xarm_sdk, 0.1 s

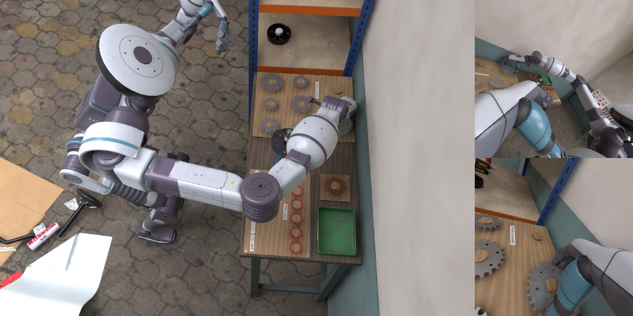R 830 195 838, 0 0 -100, 59 81 0, 99, tips 21 -1 153, 34 118 154, 9 119 154. L 296 269 1151, -40 -86 -32, -92 35 20, 119, tips 21 14 152, 30 -130 154, 6 -130 154. Base. Camera 604 -827 2341, -9 47 -88, 99 14 -2
right.set_servo_cartesian([829.7, 195.2, 838.3, 179.9, 0.0, 143.7])
right.set_gripper_position(708)
right.move_thumb(21.4, -1.0, 153.3)
right.move_index(33.7, 118.4, 154.5)
right.move_middle(8.9, 118.6, 154.4)
left.set_servo_cartesian([295.8, 269.0, 1150.8, 148.2, -68.2, -81.2])
left.set_gripper_position(850)
left.move_thumb(21.4, 13.6, 151.9)
left.move_index(29.9, -129.7, 153.6)
left.move_middle(5.8, -130.2, 154.5)
base.move(0.0, 0.0, 0.0)

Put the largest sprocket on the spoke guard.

right.set_servo_cartesian([829.8, 195.2, 837.5, 179.7, 0.0, 143.6])
right.set_gripper_position(648)
right.move_thumb(21.3, 10.0, 153.3)
right.move_index(33.7, 120.5, 154.8)
right.move_middle(8.9, 120.5, 154.7)
left.set_servo_cartesian([295.9, 269.1, 1150.7, 148.2, -68.2, -81.2])
left.move_thumb(21.3, 13.5, 151.9)
left.move_index(30.0, -129.6, 153.6)
left.move_middle(5.8, -130.1, 154.5)
base.move(-0.1, -0.1, 0.0)
